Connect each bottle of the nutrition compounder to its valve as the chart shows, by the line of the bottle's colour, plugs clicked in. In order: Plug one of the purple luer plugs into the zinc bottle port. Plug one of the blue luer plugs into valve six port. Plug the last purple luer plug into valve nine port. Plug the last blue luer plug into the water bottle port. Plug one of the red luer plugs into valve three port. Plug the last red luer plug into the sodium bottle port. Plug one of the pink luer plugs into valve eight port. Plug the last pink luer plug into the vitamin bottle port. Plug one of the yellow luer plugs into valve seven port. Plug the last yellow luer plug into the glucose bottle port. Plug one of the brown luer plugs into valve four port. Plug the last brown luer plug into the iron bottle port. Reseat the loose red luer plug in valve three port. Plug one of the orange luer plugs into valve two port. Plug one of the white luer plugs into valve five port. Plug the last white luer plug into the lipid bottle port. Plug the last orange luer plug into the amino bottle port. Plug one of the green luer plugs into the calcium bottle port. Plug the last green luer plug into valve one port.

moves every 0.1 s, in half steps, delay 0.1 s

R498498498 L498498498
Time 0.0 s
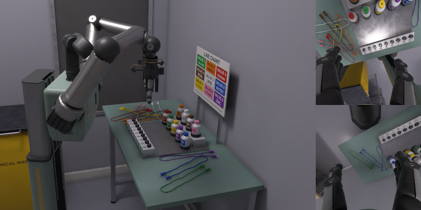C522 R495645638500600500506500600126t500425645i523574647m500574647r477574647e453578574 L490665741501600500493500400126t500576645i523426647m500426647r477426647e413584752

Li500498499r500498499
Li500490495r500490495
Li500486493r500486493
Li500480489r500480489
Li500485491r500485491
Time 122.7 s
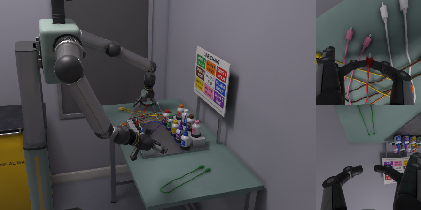C522 R510689593575546548446500584024t500478629i523599632m500520631r477602629e424588543 L487738820491597523598513485007t500515628i523416643m500490630r477416643e433630786

L496498501500500498500e494514499
Li500502501r500502501e490516502
L494498501i500504502r500504502e492516499
Le494512499
Le492514499
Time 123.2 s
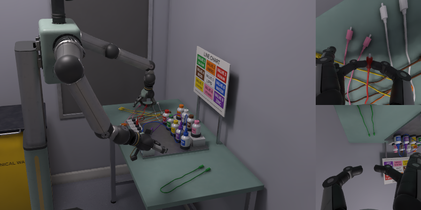C522 R510689593575546548446500584024t500478629i523599632m500520631r477602629e424588543 L487738820491597523598513485007t500515628i523419644m500490630r477419644e430633788

L498498500e490518500
Le488518500
Le486518502
Le486518500
L498498502e486520500
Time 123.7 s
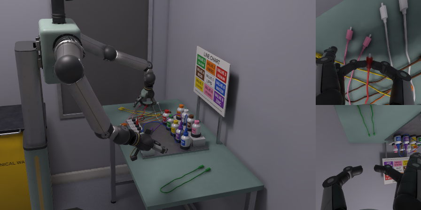C522 R510689593575546548446500584024t500478629i523599632m500520631r477602629e424588543 L487738820491597522598513485007t500515628i523420644m500490630r477420644e425638789

Le486522498
Le483524497
Le483524495
L498498500e483526493
Le482528491
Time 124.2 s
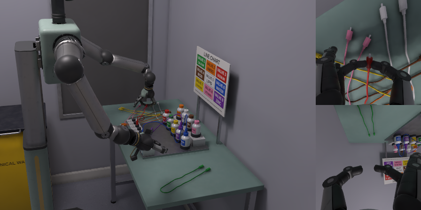C522 R510689593575546548446500584024t500478629i523599632m500520631r477602629e424588543 L487738820491597522598513485007t500515628i523420644m500490630r477420644e420645788

Le480528489
L498498500e481528487
L499470496500492498500e491514493
L499430492495484497500
L510398488493478495500t500492496i500501500m500514492r500501500
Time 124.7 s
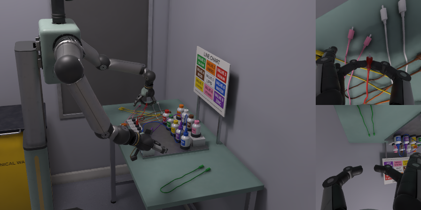C522 R510689593575546548446500584024t500478629i523599632m500520631r477602629e424588543 L487733819490597521599512489007t500515628i523420644m500490630r477420645e416651786

L522390484493474495500t500490495m500516490e543480476
L537384479493472495500t500488493i500502500m500519487r500502500e556478458
L544390474491472497500t500487492m500521485e558478447
L552388471491470497500t500485491m500523483e558466451
L553390468493470495500t500484489m500525481e557454466
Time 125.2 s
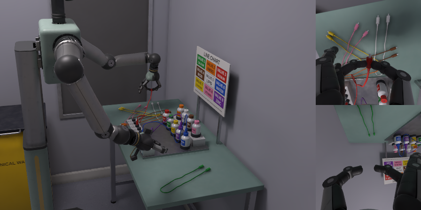C522 R510689593575546548446500584024t500478629i523599632m500520631r477602629e424588543 L497701813491599510599507515006t500514628i523423645m500490630r477423645e429645776

L559396463493470493500t500485490m500524482e553446477
L559406457493472493500t500488492i500501501m500520486r500501501
L567420444495470493500t500492495i500504502m500515491r500504502
L570440427495470493500t500493496i500502501m500512493r500502501
L570462415492470489500t500492495m500514491
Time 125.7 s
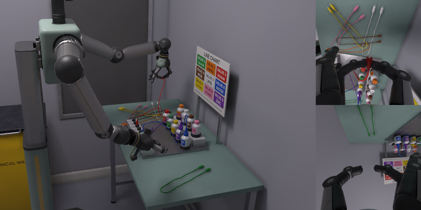C522 R510689593575546548446500584024t500478629i523599632m500520631r477602629e424588543 L514680801495600503592504539006t500514628i523424646m500490631r477424646e439634770

L569474409487470486500t500490494i500498499m500517489r500498499
L556494413477472482500t500489493m500519487
L538514424465472472500t500487492m500521485
L518532440457472465500t500485490m500523482
L498544456457474461500m500525481
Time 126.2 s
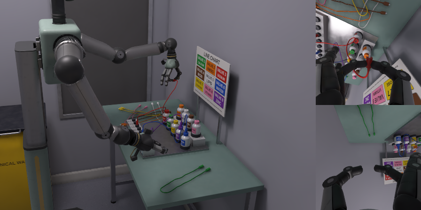C522 R510689593575546548446500584024t500478629i523599632m500520631r477602629e424588543 L530678777514597482578500563006t500514628i523423645m500490630r477423645e444632761

L484550468458474459500
L477558474460474456500m500523482
L474560478464476456500m500524482
L472566480466476455500t500488492i500501501m500520486r500501501e446560461
L478546488476484468500t500490494m500517489e457544487
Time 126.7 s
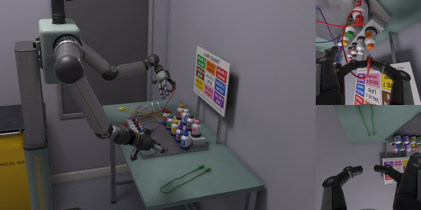C522 R510689593575546548446500584024t500478629i523599632m500520631r477602629e424588543 L527694767560568458558500582006t500514628i523423645m500490630r477423645e430656740

L487518498489494486500t500489493m500519487r500500501
Lt500490494m500516489r500501500
Lt500493496m500512493
hold
L496498501i500499499r500499499
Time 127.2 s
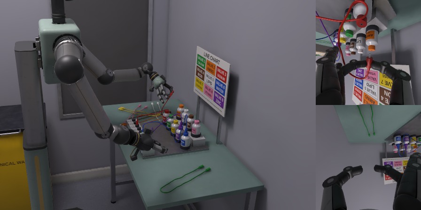C522 R510689593575546548446500584024t500478629i523599632m500520631r477602629e424588543 L526697767565562457555500583006t500514628i523424646m500490631r477425646e428659740

hold
hold
hold
L496496503
hold
hold
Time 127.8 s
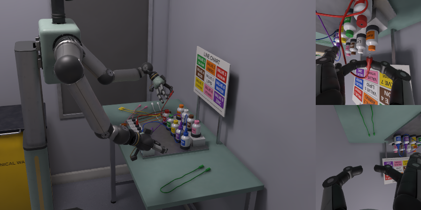C522 R510689593575546548446500584024t500478629i523599632m500520631r477602629e424588543 L526697767565562457555500583006t500514628i523423645m500490631r477424645e428658740

hold
L499498504498498498500
L502496510498496498500
L506492521498492498500e491508520
L511488530497488496500e485512533
L514488536497486494500e481516540
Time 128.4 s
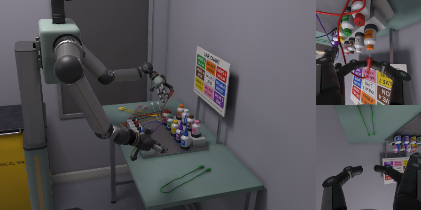C522 R510689593575546548446500584024t500478629i523599632m500520631r477602629e424588543 L527696770568561459552501586006t500514629i523423645m500490631r477424645e426660743

L516488536496486490500e475518543
L516490532496486490500t500491495i500499500m500515491r500499500e469520546
L514492524494486491500t500489494m500518489e466520547
L513498516494488489500t500487492m500520486e459520546
L509506505496490489500t500486491m500523484e455520546
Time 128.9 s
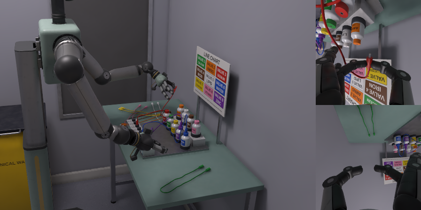C522 R510689593575546548446500584024t500478629i523599632m500520631r477602629e424588543 L533694778577554466540501592006t500514629i523422645m500490631r477422645e418665756

L503512495496494489500t500484490m500525482e451518547
L497518484496498489500t500483489m500526480e453516545
L490524475496502489500e453514543
L480530469496504489500m500527479e450512539
L474534466496506489500e452510537
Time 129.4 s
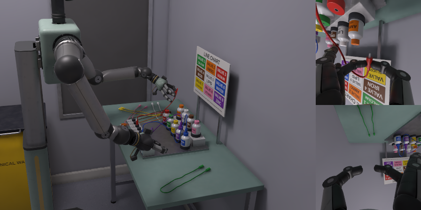C522 R510689593575546548446500584024t500478629i523599632m500520631r477602629e424588543 L534698775582546468537500593006t500514629i523422645m500490631r477422645e407669766

L469538463496508490500e457508532
L467536465497508492500e462506527
L468532469497508494500t500484490i500501500m500524482e468502524
L469528475497508494500t500488493i500503501m500520487r500503501e475502519
L479518485t500491495i500504501m500514491e484500511
